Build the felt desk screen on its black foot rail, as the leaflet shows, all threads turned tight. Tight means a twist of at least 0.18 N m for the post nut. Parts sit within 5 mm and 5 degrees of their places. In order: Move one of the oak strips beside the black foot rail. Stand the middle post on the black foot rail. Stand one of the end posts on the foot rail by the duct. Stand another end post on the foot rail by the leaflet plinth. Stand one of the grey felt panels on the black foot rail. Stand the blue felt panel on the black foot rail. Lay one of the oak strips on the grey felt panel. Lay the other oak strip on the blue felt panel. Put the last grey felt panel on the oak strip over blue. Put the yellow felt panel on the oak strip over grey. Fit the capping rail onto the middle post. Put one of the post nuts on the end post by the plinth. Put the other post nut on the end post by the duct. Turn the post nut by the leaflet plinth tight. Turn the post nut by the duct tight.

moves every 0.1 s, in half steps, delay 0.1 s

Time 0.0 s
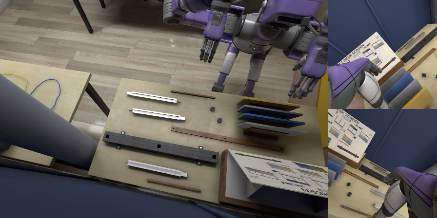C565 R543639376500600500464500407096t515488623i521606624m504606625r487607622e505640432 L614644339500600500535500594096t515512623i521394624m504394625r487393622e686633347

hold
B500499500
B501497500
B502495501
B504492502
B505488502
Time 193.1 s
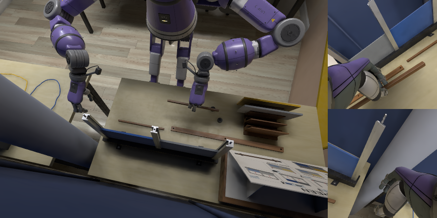C565 R405683339501600500460500408042t515518624i523575626m506575625r490540566e378635428 L526693340500600500521500598004t515463624i524444625m506443625r490459557e603621374

L487410437498498498500t501489496r500498499e488466475
L487408435
L487412433500500498500t501490497i499505498
L484416432500500498500
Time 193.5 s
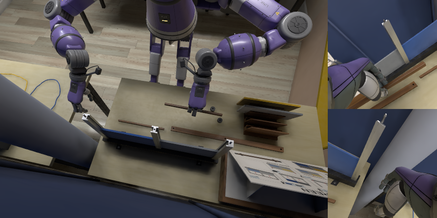C565 R405683339501600500460500408042t515518624i523575626m506575625r490540566e378635428 L523673326501600498520501598004t515463624i524444625m506443625r490457556e601613369

L484414428t501489497
L486420427500498498500
L487418421e465466465
L489424421
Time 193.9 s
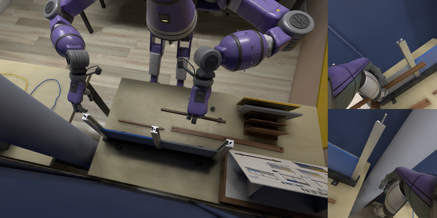C565 R405683339500600500460500408042t515518624i523575626m506575625r490540566e378635428 L520655311502600498519501598004t515463624i524444625m506443625r490457556e596608362

L492434426t501491497
L493448432
L495470446501502504500t501492498i499504499m499504498
L497496464
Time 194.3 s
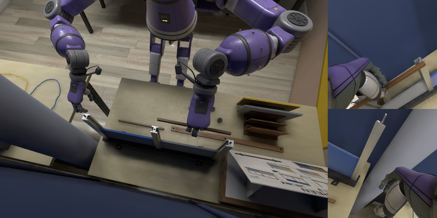C565 R405683339500600500460500408042t515518624i523575626m506575625r490540566e378634428 L518641295503600499519501598005t515463624i524444625m506443625r490457556e588602355

L499504482501500504500
L501502494500500502500m500503498
L500502500t501493497
Lt501494498i499504499
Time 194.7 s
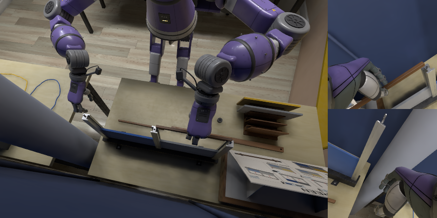C565 R405683339501600500460500408042t515518624i523575626m506575625r490540566e378634428 L518641290500600500520500598005t515464625i524444625m506443625r490457556e586602354

Li499503499m500503499r500501501
Lt501492497i499504498
Lr500504502
Lm500504498
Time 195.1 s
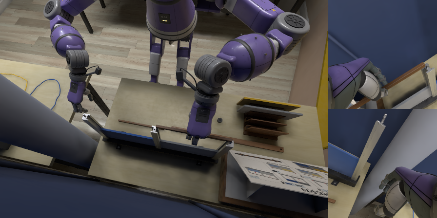C565 R405683339501600500460500408042t515518624i523575626m506575625r490540566e378634428 L518641290500600500520500598005t515464624i523444625m506443625r490458556e586603354

Lr500504502
hold
hold
hold
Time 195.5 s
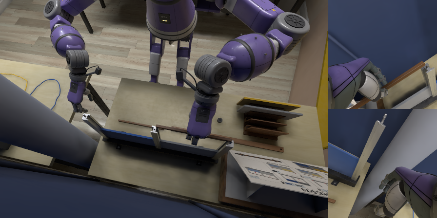C565 R405683339501600500460500408042t515518624i523575626m506575625r490540566e378634428 L518641290500600500520500598005t515464624i523444625m506443624r490462559e586603354

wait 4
L498510500498498500500
L496522501496498501500
L498528500
L500524500
L500524500
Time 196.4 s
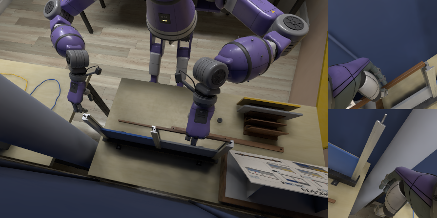C565 R405683339501600500460500408042t515518624i523575626m506575625r490540566e378634428 L517644290500600498519502598005t515464624i523444625m506443624r490462559e587604354

L500522500
L500522500
L500518500e502500502
L500512500
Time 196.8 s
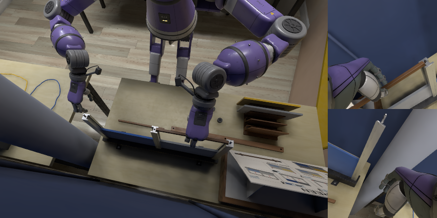C565 R405683339501600500460500408042t515518624i523575626m506575625r490540566e378634428 L517649290500600498519502598005t515464624i523444625m506443624r490462559e587606355

hold
hold
hold
L500526500
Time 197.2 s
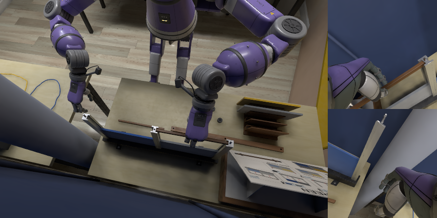C565 R405683339501600500460500408042t515518624i523575626m506575625r490540566e378634428 L517651290500600498519502598005t515464624i523444625m506443624r490462559e587606355

L500556500
L500582500500500502500
L500594500
L500596500e496536503
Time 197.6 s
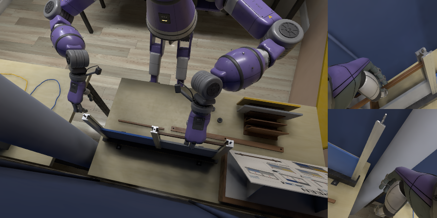C565 R405683339501600500460500408042t515518624i523575626m506575625r490540566e378634428 L517661290500600498519502598005t515464624i523444625m506443624r490462559e587610355

L500588500498500500500e494532501
L500566500e494526501
L498544500
L500520500
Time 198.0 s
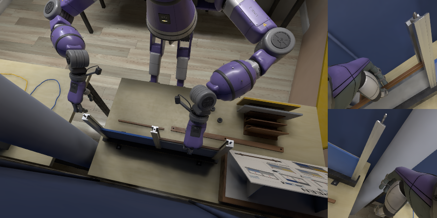C565 R405683339501600500460500408042t515518624i523575626m506575625r490540566e378635428 L517679290499600498519502598005t515464624i523444625m506443624r490462559e586618355

hold
hold
hold
R522510495500498500500t500506500i500494500m500494500 L500500500t500496499i500502499m500502499
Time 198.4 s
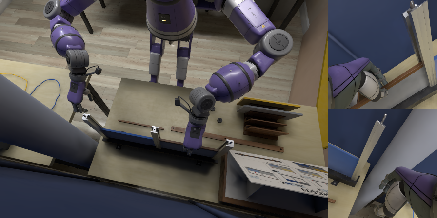C565 R405683339501600500460500408042t515518624i523575626m506575625r490540566e378635428 L517681290499600498519503598005t515464624i523444625m506444624r490462559e585619355

R547520491500496500500t500511500m500489500 Lt501500500i500501500m500501500
R573528486500494500500i500494500m500495500 Lt500501500i500499500m500499500
R586534482500492500500t500504500i500493500m500495500 L500498500t500502500i500498500m500498500
R596538481500490500500t500499500i500498500m500499500 Lt500502500i500497500m500497500
